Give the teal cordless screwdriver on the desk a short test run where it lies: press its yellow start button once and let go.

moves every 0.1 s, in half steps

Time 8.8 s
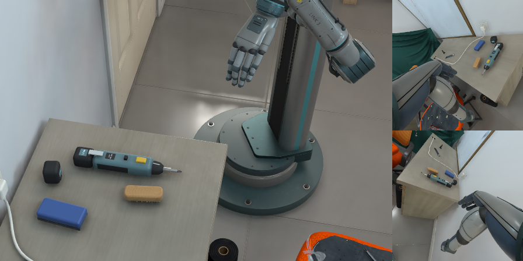C548 R479760617501600500443501418093t515490622i521603619m504605623r487605619l472601598e499708725 L531757531501600500557500582093t515510622i521397619m504395623r487394619l472398598e601774557

hold
Lt507496501i500497499m500499500
Lt534477501i501491496m500490498r500496499
Lt556447489i503477487m500481494r498486493l497496497
Lt550423469i505471479m500466482r497476485l494491493
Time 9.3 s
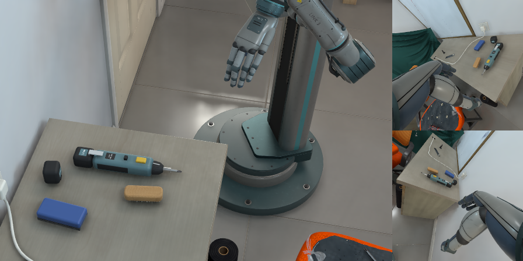C548 R479760617501600500443501418093t515490622i521603619m504605623r487605619l472601598e499708725 L531757531501600500557500582093t539497624i522390616m504389622r487392618l472398598e601774557

Lt513415455i504475479m500470481r496471477l491485487
Lt485438464r497479481l492486485
Lt478468482i501497497m501491492r498494494l496495494
Lt488491496i499505505r499499499l498498497
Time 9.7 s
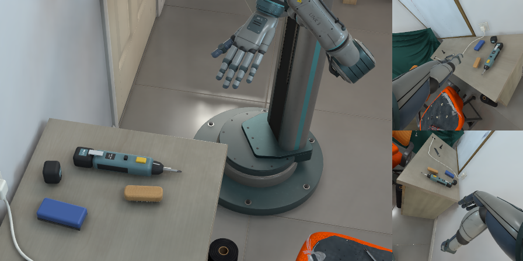C548 R479760617501600500443501418093t515490622i521603619m504605623r487605619l472601598e499708725 L531757531501600500557500582029t563401577i526361594m504355602r483361596l462382584e601774557

Lt494505505i493527521m499517513r500506506l499502502
Lt492520511i491556527m499565522r502545522l501516513
Lt483534510i494574518m501595501r506588507l510557517
Lt472542500i498557504m503584471r508592475l516576495
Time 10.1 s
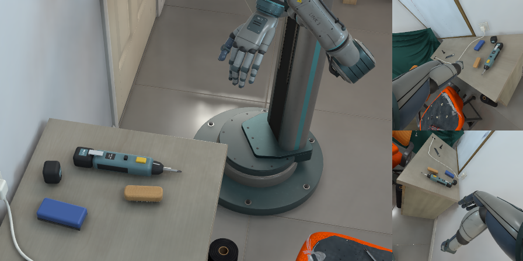C548 R479760617501600500443501418093t515490622i521603619m504605623r487605619l472601598e499708725 L531757531501600500557500582000t549418587i517417623m506417622r485410619l465405600e601774557

Lt474535494i500529497m500546467l515562476
Lt481522493m500513483l513529472
Lt492509497i500503499m501504492r501505492l507507488
Lt496504498i500505499r500503493l503502493
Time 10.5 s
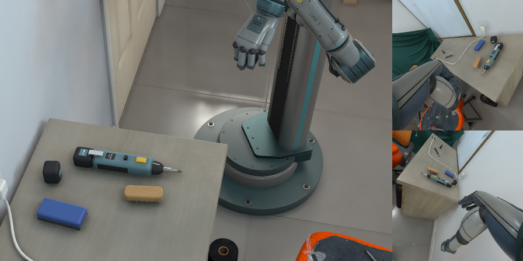C548 R479760617501600500443501418093t515490622i521603619m504605623r487605619l472601598e499708725 L531757531501600500557500582000t523452581i517446620m505461591r491467584l479467576e601774557

L492506496498502501500
L480514493498506504500l500501496
L462526486498512507500r500500499l500500499
L447536483496516511500
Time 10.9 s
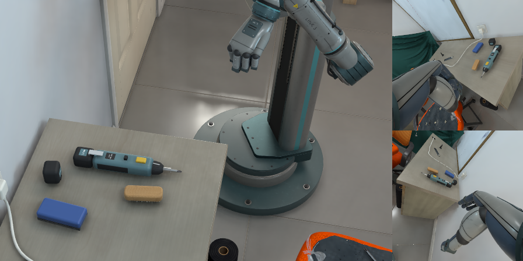C548 R479760618501600500443501418093t515490622i521603619m504605623r487605619l472601598e499708725 L526760529498600499561502579000t522455580i518450619m506463587r491469578l480468571e600777557

L433544478495520514500
L426552476494522515500
L423556475492524516500
L423558475492524519500
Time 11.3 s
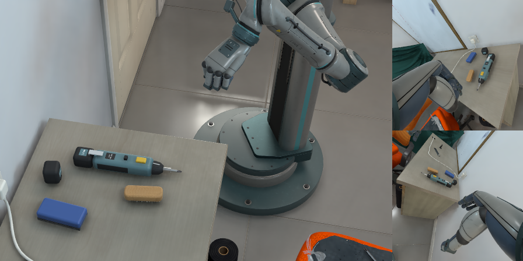C548 R479760617501600500443501418093t515490622i521603619m504605623r487605619l472601598e499708725 L510771524488599496572512568000t522455580i518450619m506463587r491469578l480468571e598783557

L425560474493524518500e486542505
L427562473493524518500e484540505
L426564476493524518500e486534505
L429568476493524518500
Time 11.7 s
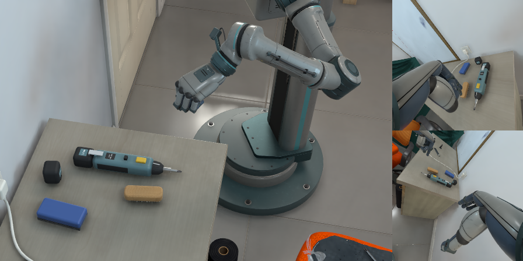C548 R479760617501600500443501418093t515490622i521603619m504605623r487605619l472601598e499707725 L493784519475597495581524553000t522455580i518450619m506463587r491469578l480468571e595790557

L431570475492524519500
L433574475492524519500
L442572479493524518500e490504497
L450566483494520515500e495490494
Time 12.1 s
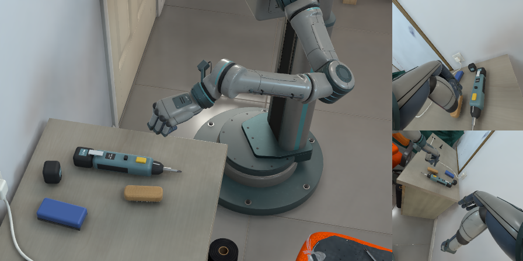C548 R479760617501600500443501418093t515490622i521603619m504605623r487605619l472601598e499708725 L480797515464593496585535539000t522455580i518450619m506463587r491469578l480468571e592793557

L462558486494516512500e495488494
L473544491496512511500e495488494
L485528494498508507500e496490495
L495512496
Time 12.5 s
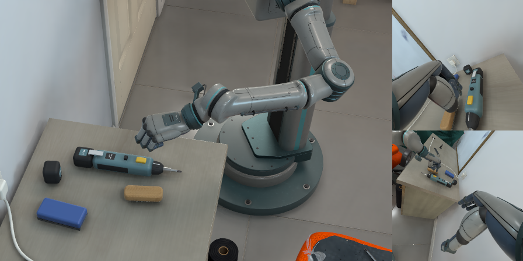C548 R479760617501600500443501418093t515490622i521603619m504605623r487605619l472601598e499708725 L472808513456590498586543528000t522455580i518450619m506463587r491469578l480468571e591790556

hold
hold
L496520498e500492497
L494540495e502486496
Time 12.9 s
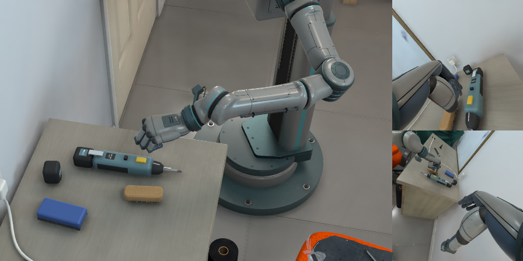C548 R479760618501600500443501418093t515490622i521603619m504605623r487605619l472601598e498708725 L472810512456590497586543527000t522455580i518450619m506463587r491469578l480468571e591789556

L494546495
L495544496
L499536498
L500528500
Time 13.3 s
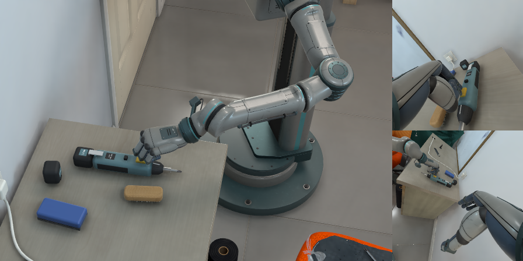C548 R479760617501600500443501418093t515490622i521603619m504605623r487605619l472601598e499708725 L471819512456590498586543527000t522455580i518450619m506463587r491469578l480468571e591789555

L500520500
L500516500
L500512500
L500510500
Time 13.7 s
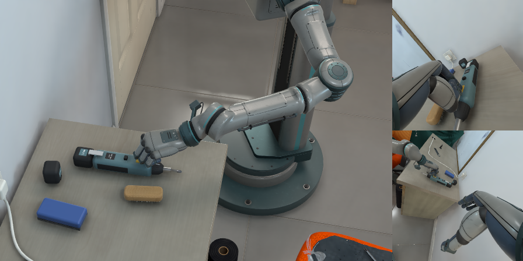C548 R479760618501600500443501418093t515490622i521603619m504605623r487605619l472601598e499708725 L471822512455589497586544527000t522455580i518450619m506463587r491469578l480468571e591790556

hold
hold
hold
hold
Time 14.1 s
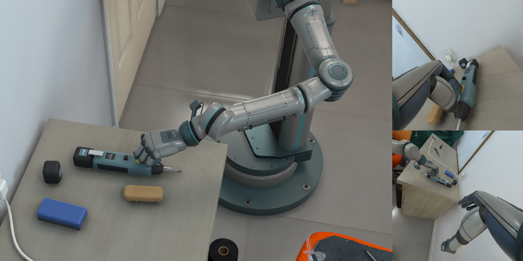C548 R479760618501600500443501418093t515490622i521603619m504605623r487605619l472601598e499708725 L471822512455589497586544527000t522455580i518450619m506463587r491469578l480468571e591790556

Li500501500
hold
Li500502499
hold
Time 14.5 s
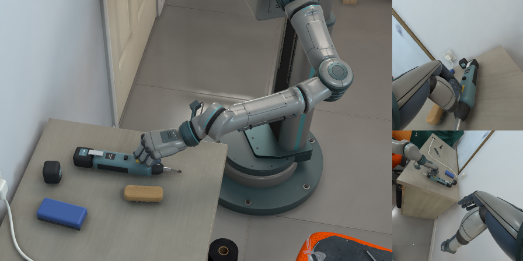C548 R479760618501600500443501418093t515490622i521603619m504605623r487605619l472601598e499708725 L471822512455589497586544527000t522455580i518450619m506463587r491469578l480468571e591790556

hold
L500494500
L502472499i501504499
L510444503
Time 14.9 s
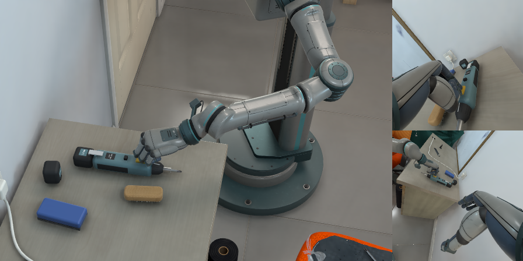C548 R479760617501600500443501418093t515490622i521603619m504605623r487605619l472601598e499708725 L471819512456590497586543528000t522455580i518451619m506463587r491469578l480468571e591789555

L520422507i500501500
L534418512i499498501
L542422513t499500500
L544436512
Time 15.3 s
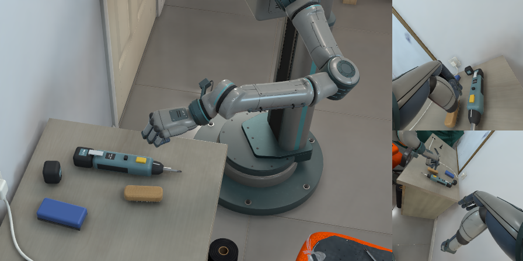C548 R479760618501600500443501418093t515490622i521603619m504605623r487605619l472601598e498708725 L478802514456590497586543528000t522455580i518450619m506463587r491469578l480468571e595790557

L538450511
L523472507
hold
hold
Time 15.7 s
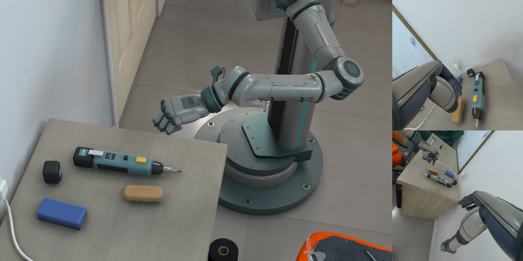C548 R479760618501600500443501418093t515490622i521603619m504605623r487605619l472601598e498708725 L483795515456590497586543527000t521455580i518450619m506463587r491469578l480468571e598791559

hold
hold
hold
hold
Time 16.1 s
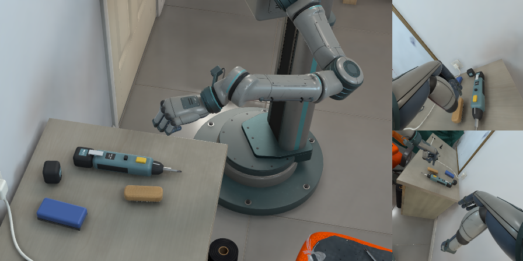C548 R479760617501600500443501418093t515490622i521603619m504605623r487605619l472601598e499708725 L483795515456590498586543527000t521455580i518450619m506463587r491469578l480468571e598791559

hold
hold
hold
hold
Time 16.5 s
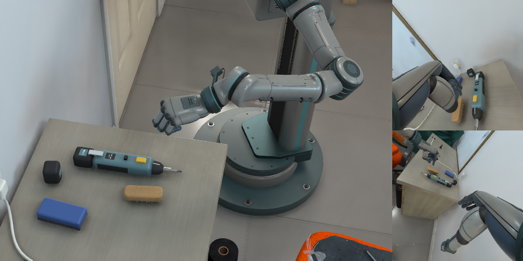C548 R479760617501600500443501418093t515490622i521603619m504605623r487605619l472601598e499708725 L483795515456590498586543527000t521455580i518450619m506463587r491469578l480468571e598791559

done
